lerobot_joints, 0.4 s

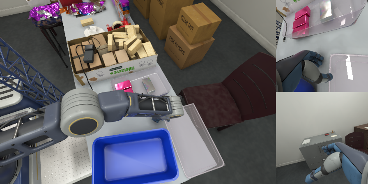R joints -4 4 17 136 -1 -26 73, 647 72 415, 39 78 -49, 89 -46 -3, 81, tips 13 -10 103, 18 89 104, 3 90 105, -11 90 102. L joints 95 80 18 45 -28 64 149, 210 789 29, 32 34 -88, 63 62 47, 45, tips 12 -13 104, 18 -77 105, 3 -65 105, -10 -66 102. Torso joints 572. Camera 339 593 718, -43 17 -89, 37 93 0
{"right_j1.pos": -4.1, "right_j2.pos": 3.7, "right_j3.pos": 17.0, "right_j4.pos": 136.1, "right_j5.pos": -1.4, "right_j6.pos": -25.5, "right_j7.pos": 72.6, "right_grip.pos": 100, "right_thumb_x.pos": 12.5, "right_thumb_y.pos": -10.3, "right_thumb_z.pos": 103.3, "right_index_x.pos": 17.8, "right_index_y.pos": 89.0, "right_index_z.pos": 104.3, "right_middle_x.pos": 3.3, "right_middle_y.pos": 89.6, "right_middle_z.pos": 105.3, "right_ring_x.pos": -10.6, "right_ring_y.pos": 89.9, "right_ring_z.pos": 102.2, "left_j1.pos": 94.6, "left_j2.pos": 80.1, "left_j3.pos": 18.3, "left_j4.pos": 45.2, "left_j5.pos": -27.9, "left_j6.pos": 64.2, "left_j7.pos": 149.1, "left_grip.pos": 56, "left_thumb_x.pos": 12.2, "left_thumb_y.pos": -13.2, "left_thumb_z.pos": 104.4, "left_index_x.pos": 17.9, "left_index_y.pos": -77.0, "left_index_z.pos": 104.9, "left_middle_x.pos": 3.1, "left_middle_y.pos": -65.4, "left_middle_z.pos": 104.7, "left_ring_x.pos": -10.2, "left_ring_y.pos": -66.0, "left_ring_z.pos": 101.9, "t1.pos": 572.1}

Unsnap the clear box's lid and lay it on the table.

{"right_j1.pos": -4.1, "right_j2.pos": 3.7, "right_j3.pos": 17.0, "right_j4.pos": 136.1, "right_j5.pos": -1.4, "right_j6.pos": -25.5, "right_j7.pos": 72.6, "right_grip.pos": 100, "right_thumb_x.pos": 12.5, "right_thumb_y.pos": -10.3, "right_thumb_z.pos": 103.3, "right_index_x.pos": 17.8, "right_index_y.pos": 89.0, "right_index_z.pos": 104.3, "right_middle_x.pos": 3.3, "right_middle_y.pos": 89.6, "right_middle_z.pos": 105.3, "right_ring_x.pos": -10.6, "right_ring_y.pos": 89.9, "right_ring_z.pos": 102.2, "left_j1.pos": 94.8, "left_j2.pos": 79.5, "left_j3.pos": 18.3, "left_j4.pos": 46.0, "left_j5.pos": -27.8, "left_j6.pos": 64.0, "left_j7.pos": 149.1, "left_grip.pos": 75, "left_thumb_x.pos": 12.2, "left_thumb_y.pos": -0.2, "left_thumb_z.pos": 104.5, "left_index_x.pos": 17.7, "left_index_y.pos": -88.9, "left_index_z.pos": 104.0, "left_middle_x.pos": 3.1, "left_middle_y.pos": -78.4, "left_middle_z.pos": 104.7, "left_ring_x.pos": -10.2, "left_ring_y.pos": -79.0, "left_ring_z.pos": 101.9, "t1.pos": 572.1}
